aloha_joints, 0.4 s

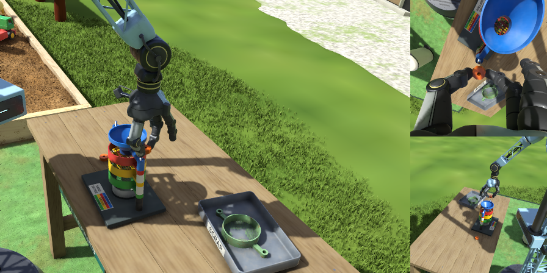R joints -15 31 30 118 -24 38 -35, 499 362 1017, 0 0 -100, -10 100 0, 23, tips 0 -24 175, 30 97 176, 0 23 178, -30 94 176. Torso joints 584. Base. Camera 1096 -392 1652, -41 75 -52, 83 54 12
[-0.264, 0.535, 0.520, 2.051, -0.425, 0.657, -0.602, 0.15, 0.000, -0.024, 0.175, 0.030, 0.097, 0.176, 0.000, 0.023, 0.178, -0.030, 0.094, 0.176, 0.584, 0.000, 0.000, 0.000]

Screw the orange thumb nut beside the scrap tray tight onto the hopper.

[-0.270, 0.533, 0.516, 2.061, -0.429, 0.649, -0.594, 0.05, 0.000, -0.006, 0.168, 0.030, 0.097, 0.176, 0.000, -0.005, 0.166, -0.030, 0.094, 0.176, 0.584, 0.000, 0.000, 0.000]
